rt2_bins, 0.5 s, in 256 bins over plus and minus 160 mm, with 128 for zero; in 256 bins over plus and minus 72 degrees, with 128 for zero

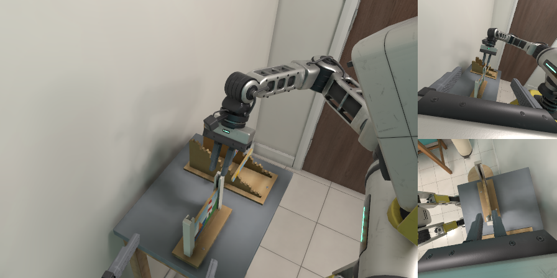R 422 -119 1060, 5 42 -91, 99 -12 0, 21. L 380 201 1224, 12 -97 -23, -99 -11 -8, 110. Base. Camera 259 393 1685, 25 -67 -70, -92 -38 3

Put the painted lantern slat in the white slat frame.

0 116 45 110 134 127 128 207 128 128 128 128 128 128 0 128 128 128
